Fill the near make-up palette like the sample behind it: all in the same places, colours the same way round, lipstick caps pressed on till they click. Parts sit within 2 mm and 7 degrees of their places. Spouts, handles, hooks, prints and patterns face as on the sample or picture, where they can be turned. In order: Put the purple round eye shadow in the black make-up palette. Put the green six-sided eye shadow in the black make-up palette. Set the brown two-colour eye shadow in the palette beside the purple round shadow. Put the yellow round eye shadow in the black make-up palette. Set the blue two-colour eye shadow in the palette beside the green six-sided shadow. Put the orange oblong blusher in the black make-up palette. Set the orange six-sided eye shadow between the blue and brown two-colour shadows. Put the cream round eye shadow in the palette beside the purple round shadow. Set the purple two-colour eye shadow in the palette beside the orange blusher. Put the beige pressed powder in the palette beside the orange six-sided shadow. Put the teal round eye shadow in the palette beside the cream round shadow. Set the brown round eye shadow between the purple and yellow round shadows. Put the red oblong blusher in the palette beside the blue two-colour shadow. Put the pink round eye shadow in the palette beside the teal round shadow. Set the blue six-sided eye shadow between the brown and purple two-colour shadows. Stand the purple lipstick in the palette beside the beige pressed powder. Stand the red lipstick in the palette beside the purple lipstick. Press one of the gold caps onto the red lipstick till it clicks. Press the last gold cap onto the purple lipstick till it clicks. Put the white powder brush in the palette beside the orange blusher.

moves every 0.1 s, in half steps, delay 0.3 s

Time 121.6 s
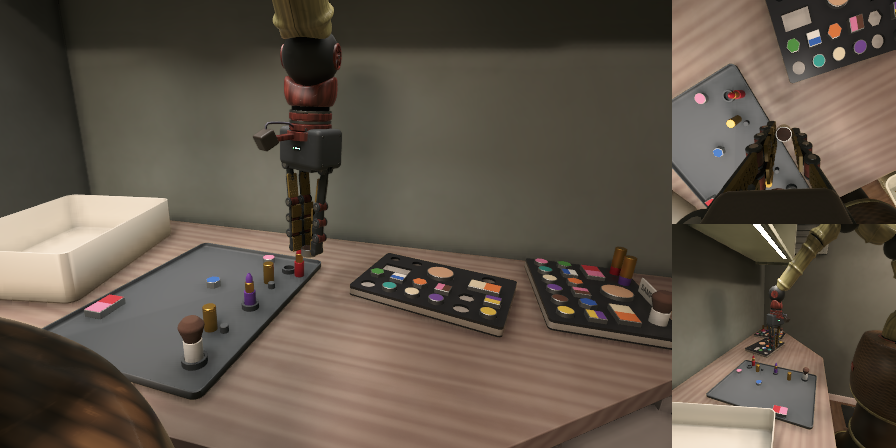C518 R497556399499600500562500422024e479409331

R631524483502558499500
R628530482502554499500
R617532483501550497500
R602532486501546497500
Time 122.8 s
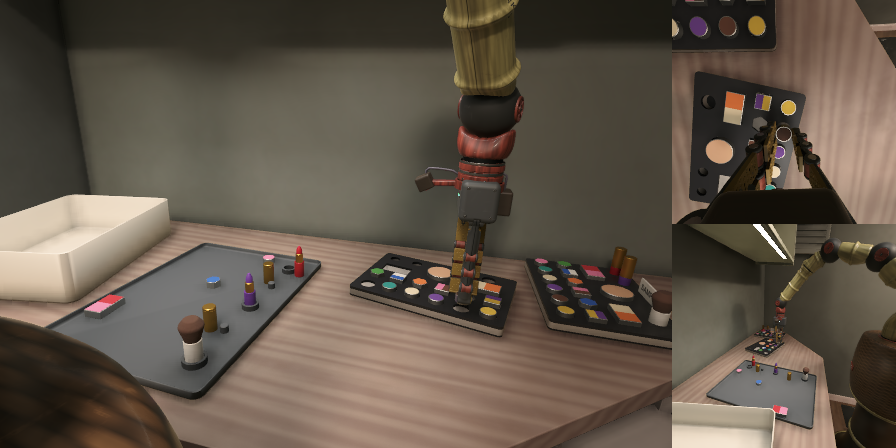C518 R554572393499600500474500403024e510429331

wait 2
R497498499
R494498499
R494496499
hold
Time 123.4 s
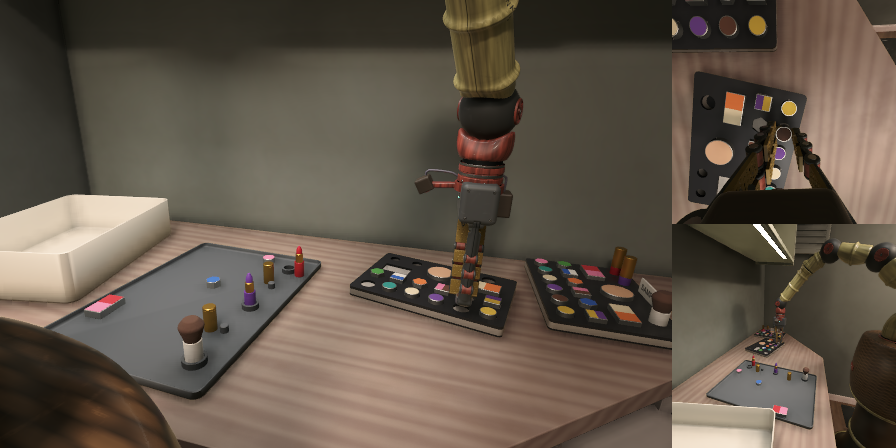C518 R554572393500600500474500403024e510429331

hold
hold
R499500498
R499504498
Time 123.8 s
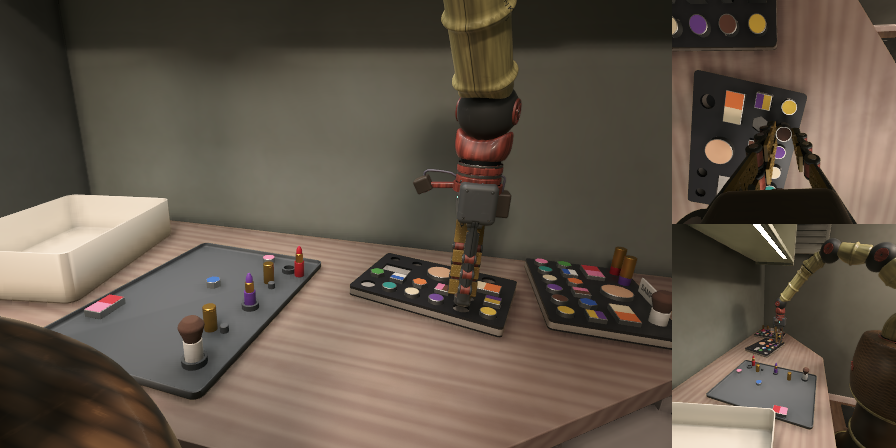C518 R553572393500600500474500403024e510429331

R497508499
R497508499
R497506499
R499504498
R499504498
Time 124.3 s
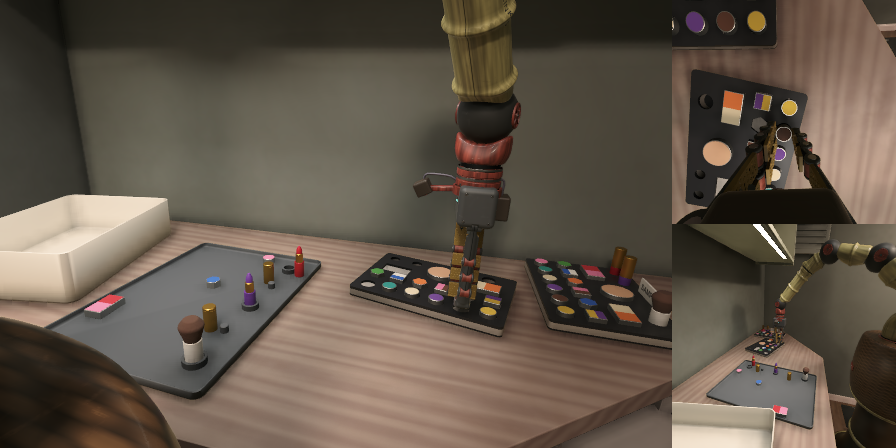C518 R553574393499600500474500403024e510430332

R499504498
hold
hold
R499498498500500500510
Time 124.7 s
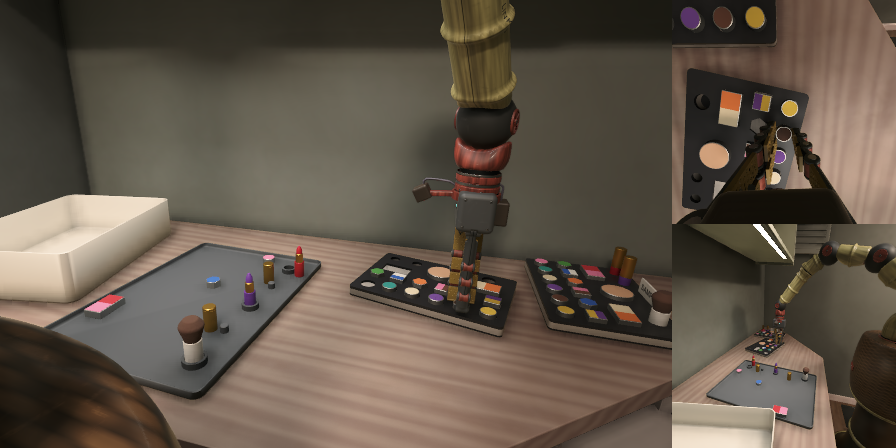C518 R553576393500600500474500403024e511432332

R499498498500500500505
hold
hold
hold
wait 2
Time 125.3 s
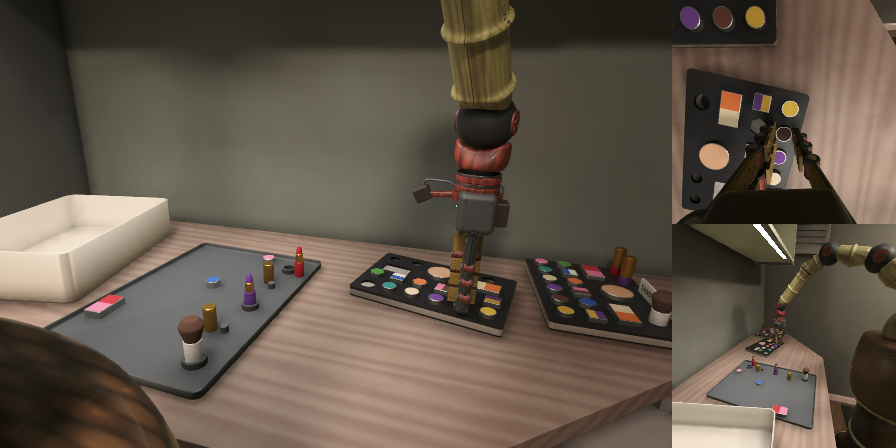C518 R553576393499600500474500403026e511432332

R496494498
hold
hold
hold
R499484498
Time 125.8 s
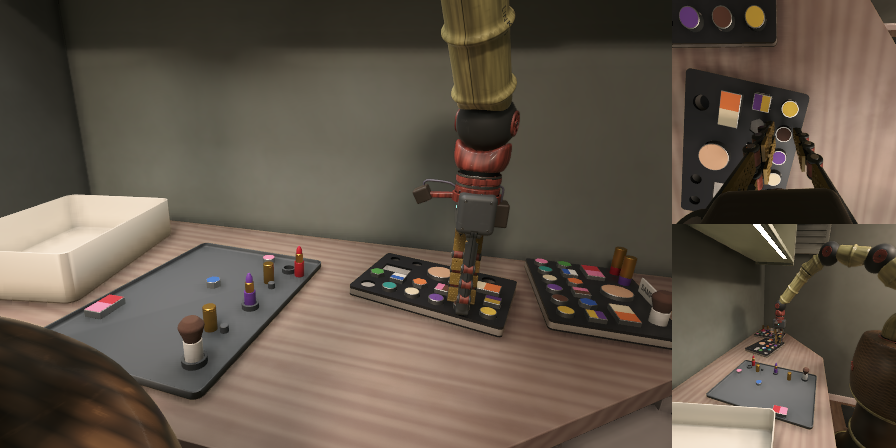C518 R553576393499600500474500403029e511432332

R492468498500500500537
R470454499
R443452498
R414456498
R392462499
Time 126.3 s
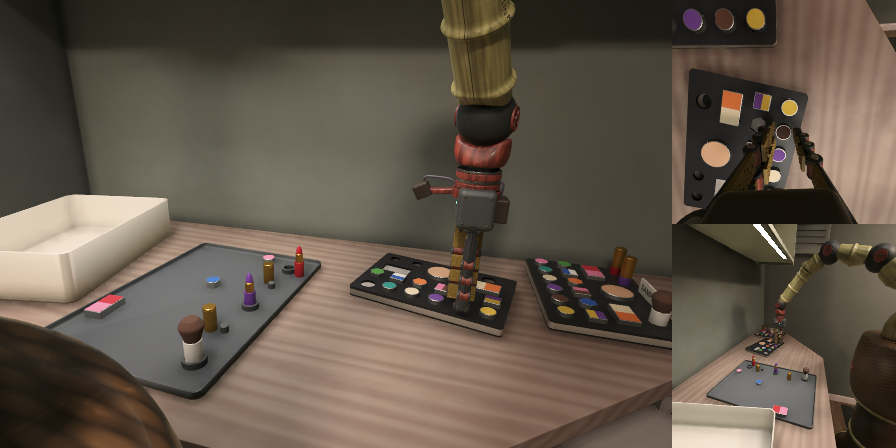C518 R552572393500600500474500403029e508427331

R375470498
R369476500
R367480497
R367484497
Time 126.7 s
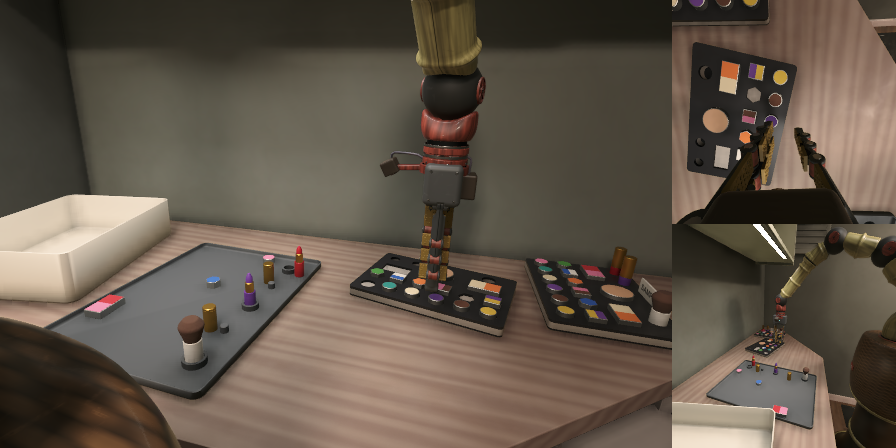C518 R534564393500600500474500403041e496416330

R365488498
R365490498
R367492497
R367494497
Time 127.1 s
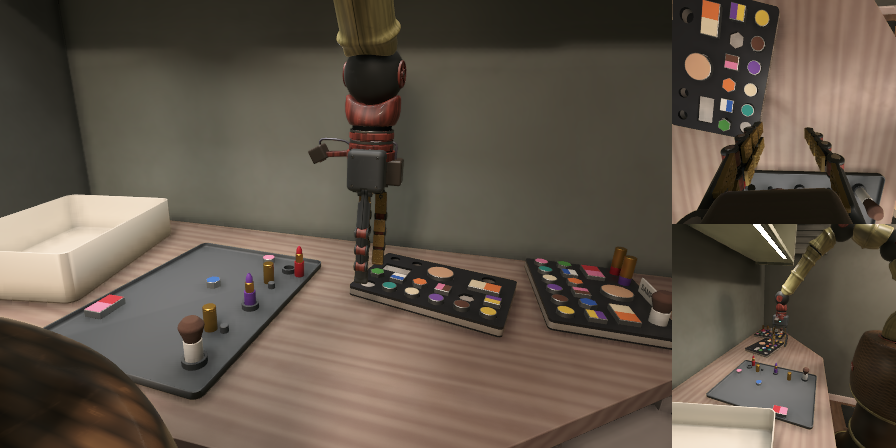C518 R506561392500600500474500403066e481409330

R368498499
R366498500
R367502497
R365504498501498502500
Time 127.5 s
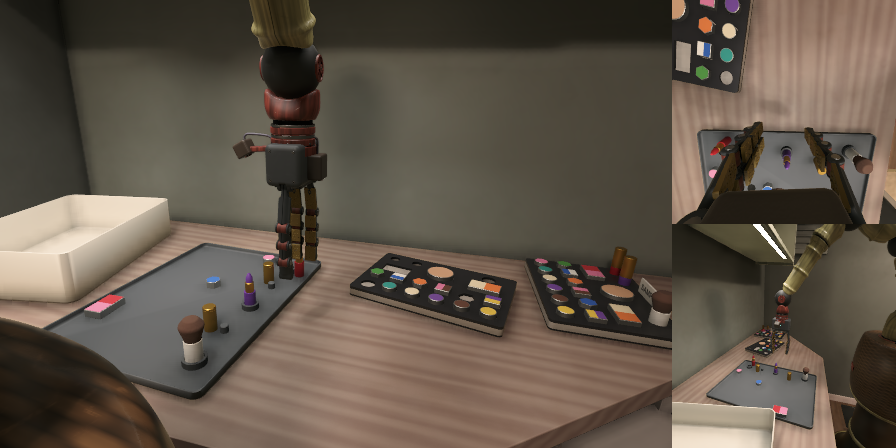C518 R478560392501600500474500403066e465406330

R367508497
R368510499
R368516499
R371520499
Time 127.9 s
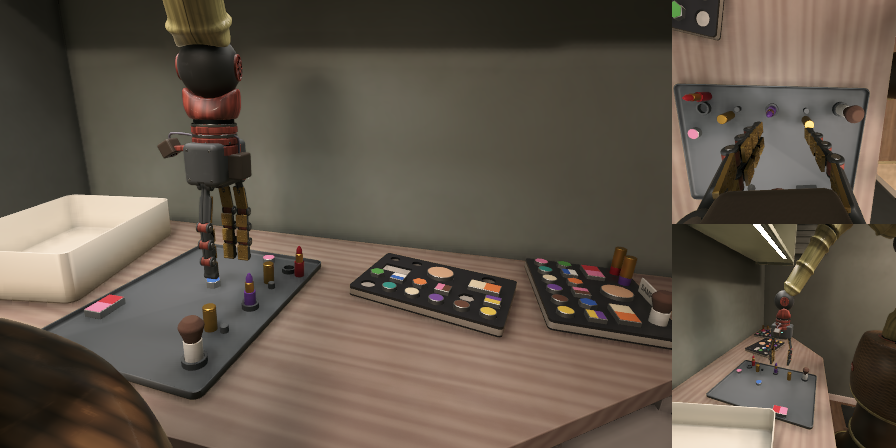C518 R451561391501600500475500403066e450406331

R382526498
R398530500
R425534501
R451534500
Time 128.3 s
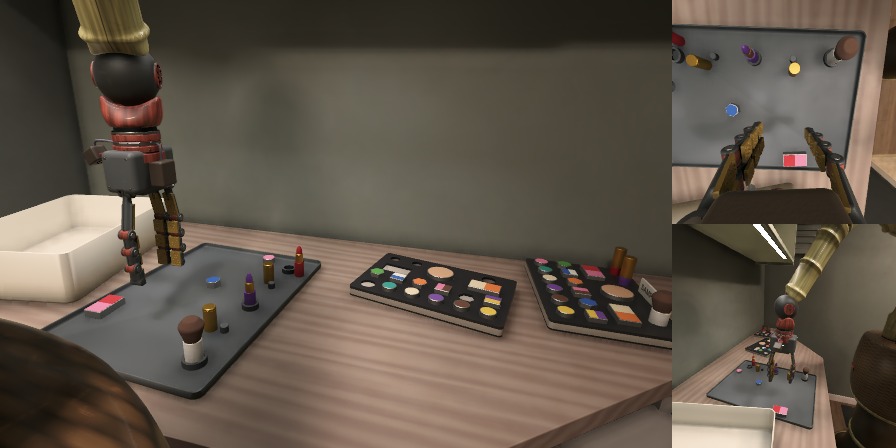C518 R424565391501600500475500403066e434410332

R476526500
R491518497
R499506498
hold
